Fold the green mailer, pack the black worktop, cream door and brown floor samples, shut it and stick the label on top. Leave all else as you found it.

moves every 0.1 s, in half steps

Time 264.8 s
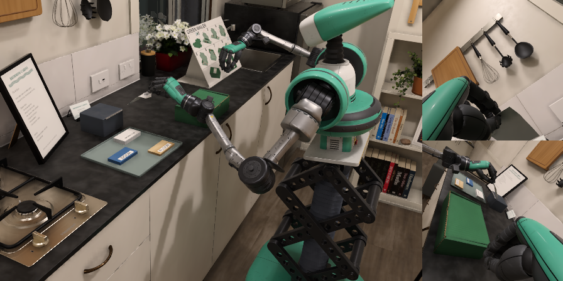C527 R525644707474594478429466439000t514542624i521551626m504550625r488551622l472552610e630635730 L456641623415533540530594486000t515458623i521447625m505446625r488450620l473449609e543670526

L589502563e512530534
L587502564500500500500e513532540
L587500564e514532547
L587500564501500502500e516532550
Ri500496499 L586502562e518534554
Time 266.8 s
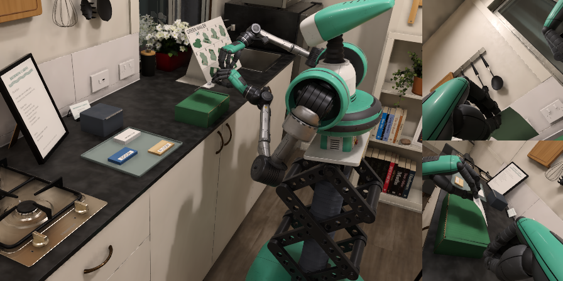C527 R523645705477595481426470439000t514541624i521551626m504550624r488551622l472552610e629635730 L511645664414532539529595487000t516458623i521447625m505446625r488450620l473449609e557688563

R451506459515512481500 L489550505499500498500
R445508456518514478500i500497499 L502542499498500496500
R443508452518514478500 L510536497497500495500
R444508454518514478500 L513530496497500495500
R451508459515512481500 L513526494497500495500
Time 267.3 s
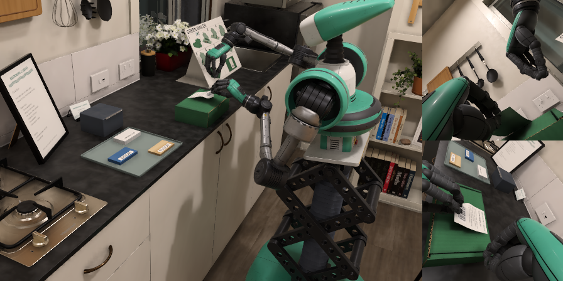C527 R510648694496600496416494446000t515541624i522551626m504550624r488551622l472552610e608632726 L512656664415535539532594485000t516458623i521447625m505446625r488450620l473449609e560689560

R460506468513510485500 L509524496497500495500
R478502482507506492500 L505514497
R493498495504502498500 L502504499499500498500
Ri499497499
R503500501
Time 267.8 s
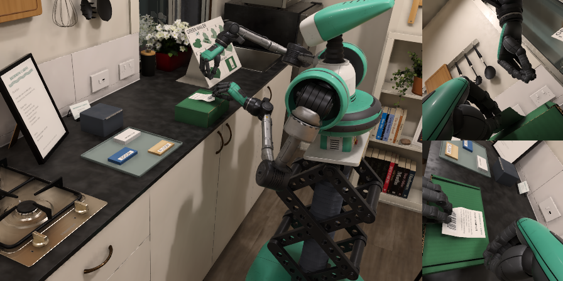C527 R506648691501600501414501449000t514541624i521551626m504550624r488551622l472552610e600630722 L513658663416538538534593484000t516458623i521447625m505446625r488450620l473449609e561689559

R498502496
R486506476 L502500499
R473512453e472498485 L504500498
R462518436e462500477 L505500497
R458520434i500497499e456502470 L505500497
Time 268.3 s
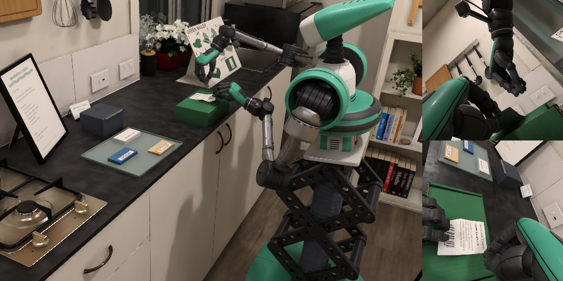C527 R500651681501600500414501449000t514541624i521551626m504550624r488551622l472552610e595630719 L514658663416538538534593484000t516458623i521447625m505446625r488450620l473449609e562690558

R464528440e462508472
R472534452 Lt502492497i499509496
R482542469 L500502500
R490540480 L500500500
R497528490
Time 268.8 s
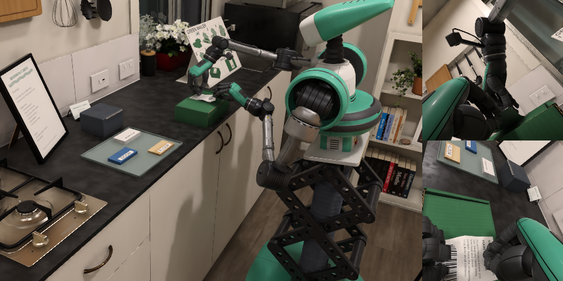C527 R494661672501600500414501449000t514541624i521551626m504550624r488551622l472552610e588633714 L514659663416538538534593484000t516458623i521448625m505446624r488450620l473449609e562690558

hold
hold
hold
R501504502
R500508500
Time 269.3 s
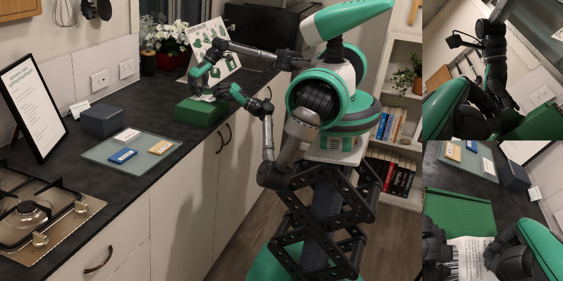C527 R494661672501600500414501449000t514541624i521551626m504550624r488551622l472552610e589634714 L514659663416538538534593484000t516458623i521448625m505447624r488450620l473449609e562690558

R500512500
hold
R501512502
R501514502t502514495i499493497m501496499
Rt504526488i498486494m501493497
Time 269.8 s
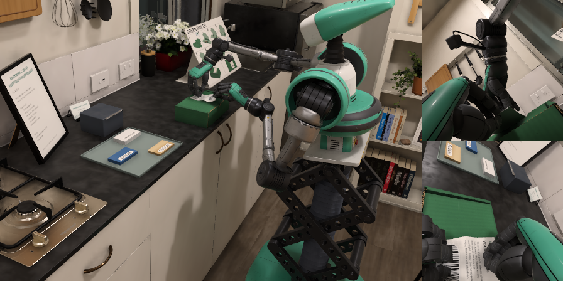C527 R494662672500600500414500449000t514542624i521550625m504549625r488551622l472552610e589634714 L514659663416538538534593484000t516459623i521448625m505447624r488450620l473449609e562690558

Rt505531484i498483492m501492496
hold
hold
Lt501496499i500504499m500502499
Lt501500500i500501500m500501500
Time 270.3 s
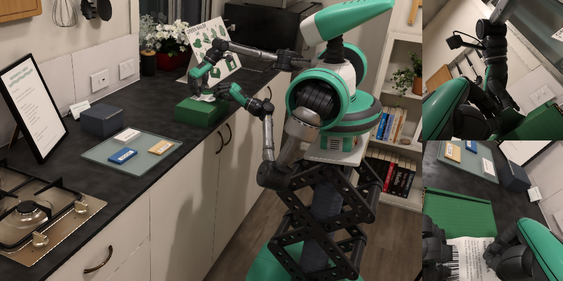C527 R494662672500600500414500449000t513545623i521549625m504549625r488551622l472552610e589634714 L514658663416537538534593484000t516459624i521448625m505447624r488450620l473449609e562690558

R503516501 L500498500t500501500i500499500m500499500r500499500l500499500
Lt500502500i500498500m500498500r500498500l500498500
Rt505524487i499486493m500494496 Lt500502500i500497500m500497500r500497500l500497500
Rt503516492i499490495m500496498 Lt500503500i500497500m500496500r500496500l500496500
Rt503507496i501495498m500499499 Lt500510500i500490500m500491501r500489500l500489500
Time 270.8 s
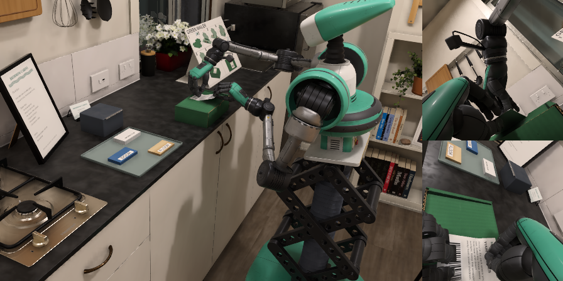C527 R494662671500600500414500449000t511544623i518550625m503549624r488551622l472552610e589634714 L515658663416537538534593484003t516463624i521445625m505444624r488448620l473446609e562690558

Rt503499500i504500501m500501501 Lt499514500i500488500m500489501r500491500l500485500
Rt501498500i502501501m500502501 Lt499515500r500488501l500488500
Rt501499500 Lt499511500r500492501l500492500
Rt501500499 Lt499508500
Rm500501501
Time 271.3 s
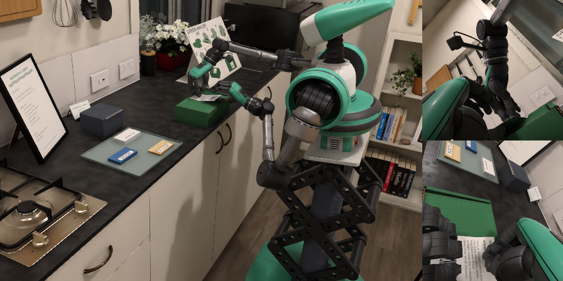C527 R494662672500600500414500449000t513540623i522548625m504549624r488551622l472552610e589634714 L514658663416537538534593484027t516475624i521433625m504433625r487433621l473430609e562690558

hold
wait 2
Rm500501501 Lt498506501
L509504496
Rm500500501 L527502487e506502490
R501514502 L542502481e513504485
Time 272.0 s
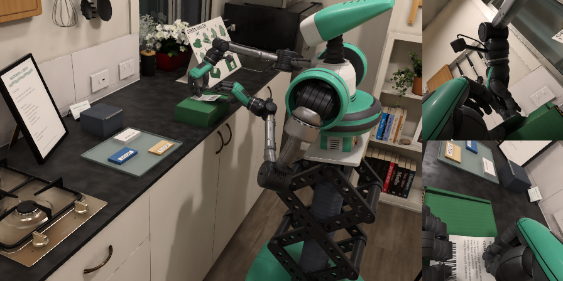C527 R494662671500600500414500449000t513539622i522547625m504548624r488551622l472552610e589634714 L518658661416538538534593484029t514477624i521433625m504433625r487433621l473430609e562690558

Rm500501501 L548502479499500498500e519506484
L541508484496500493500t499504501
R500516504 L533520490491500482500t500504501
R500516504502500499500t502508498i500501500m500501500 L523530497489500472500
Rt503521492i499494497m500497499 L521540501485500465500
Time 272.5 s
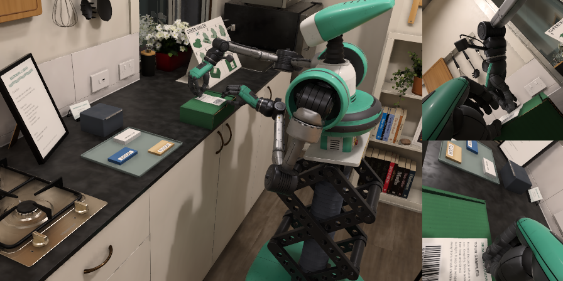C527 R494662671500600501414500448000t513540622i522546624m504548624r488551622l472552610e589634714 L525662658421550535545587480014t514462621i521433625m504433625r487433621l473430609e568692556

R498514505t505531485i498488493m501494496 L517544503483500466500t500517503
R498514505t506530485 L513548505484500468500t500526505
R498516505t506528486 L506550508486500471500t501536508
Ri499487493 L495550512489500477500t502545510
Rm500492496 L488550512490502485500t503552511
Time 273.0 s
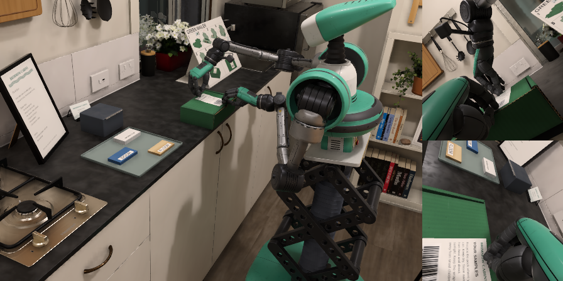C527 R494662671500600501414500449000t512546621i520548624m505550624r488551622l472552610e589634714 L527667658433568530562574473000t513443613i521433625m504433625r487433621l473430609e574693561

Rt507527487i499485493 L488548512493502490500t504558511
R496518504t507526487 Lt505561512
Lt507563512
R496520506t505518491i499490496m501494498 Lt509561512m499500500
R496510506t504510495i500495498m501497499 L494536510t511562512
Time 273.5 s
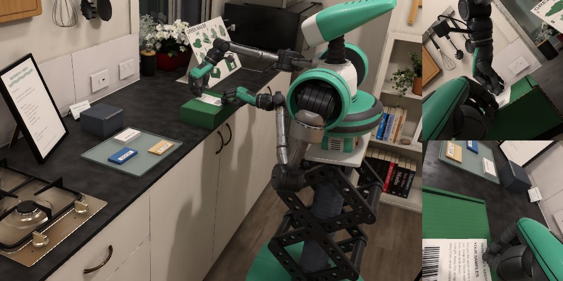C527 R494662671499600501414500449000t512546622i522546624m503550624r488551622l472552610e589635714 L526667658434569530563573473000t515444612i521433625m504433625r487433621l473430609e574693562

R496496506t503502499i500501500m500499500 L495520512t510563511e494498501
R495482509499502498500t501496501i499504501m500501501 L497504513496504496500t511563511e490498507
R495470512499504498500t501497500i500503501 L499494512t511560508e492498511
R496476511499506498500 L505490506496504496500t510555505
R497488508 L512488501496504497500t511548501
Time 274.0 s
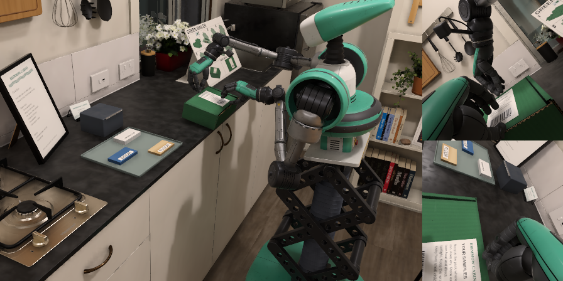C527 R494656672501600501413501451000t512543622i522548625m503551625r488551622l472552610e588632714 L526660658436570531564571470028t521476625i521433625m504433625r487433621l473430609e572692565

L524496490t507538499
L538512477499500503500
R497500499m500499500 L536528473t501507499
Ri500499500 L526542476502500504500t491478502
L508552485t490469501
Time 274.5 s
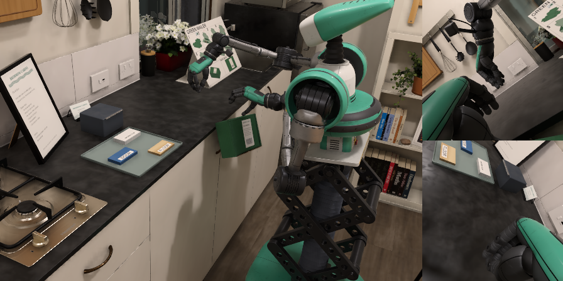C527 R494657673501600501413501451000t513542622i523550626m503550626r488551622l472552610e588632714 L534666653435569531562572470049t521497626i521433625m504433625r487433621l473430609e576693557

Rt501501501i499499500 L490552494500500500500t491471500
Rm501499499 L479540503498500496500e487496482
L475522508t499493499
L474508511498500496500
Ri500498499 L475504512
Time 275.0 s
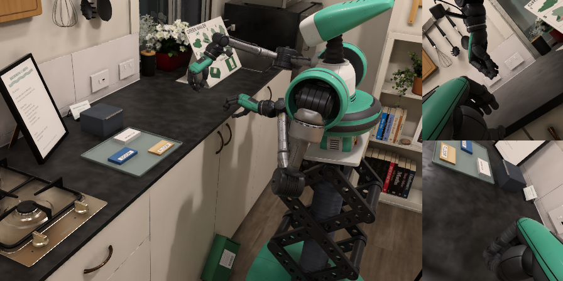C527 R494657673501600501413501451000t513542623i522550626m504551625r488551622l472552610e588632714 L528673654436571530564570469026t515474624i521433625m504433625r487433621l473430609e574692553

L475500512
L475498512
L475500512
Rt501502499i500501500 L477500511
L481500507
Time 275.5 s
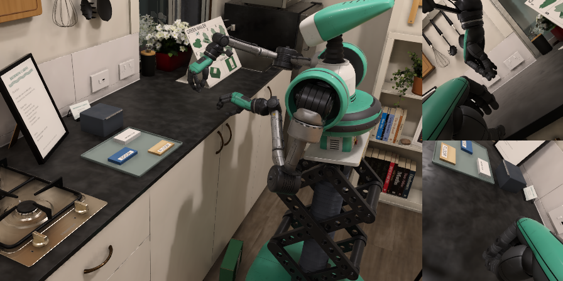C527 R494657673501600501413501451000t513541623i522548625m504550625r488551622l472552610e588632714 L522673657437571530564570469026t515474624i521433625m504433625r487433621l473430609e571692557

L491500504
hold
Rt501502499
hold
E500509
Rt501501500 E500532
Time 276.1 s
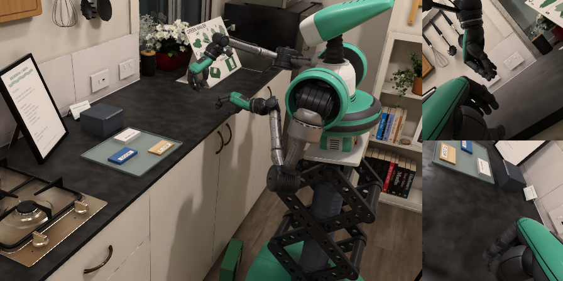C527 R494657673501600501413501451000t513541623i522548625m504550625r488551622l472552610e588632714 L521673658437571530564570469026t515474624i521433625m504433625r487433621l473430609e570692557

Ri501502501 E500565
Rm500499500 E500597
E500616
E500618
Ri499499500 E500600
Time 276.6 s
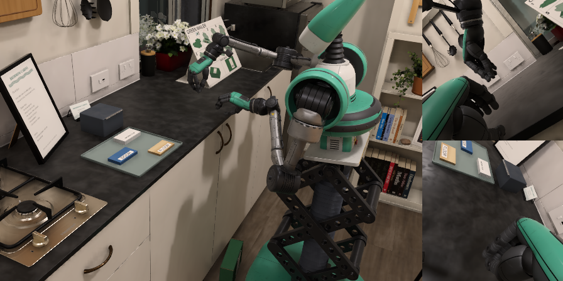C527 R494657673501600501413501451000t513542623i523550626m504550625r488551622l472552610e588632714 L521673658437571530564570469026t515474624i521433625m504433625r487433621l473430609e570692557

Rt500501499 E500567
hold
Rt500502500
hold
hold
Ri500498499
